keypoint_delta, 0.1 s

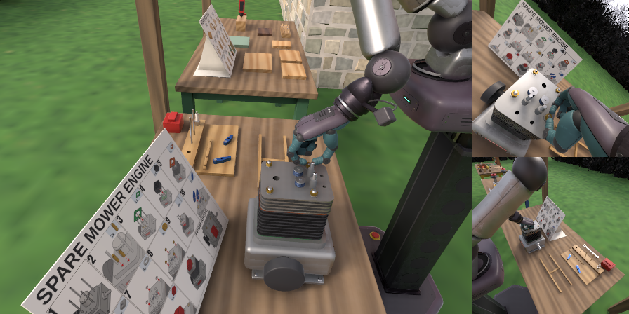R 168 411 539, 0 100 -1, -100 0 3, 2, tips 17 34 106, 18 59 108, 6 44 74, -10 40 66, -21 39 60. Base. Camera 628, 1 59 81, 100 -3 0

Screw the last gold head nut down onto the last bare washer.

R502501499492499492506499510t501507496i502492496m500500497r500500497l500500497 B500500500
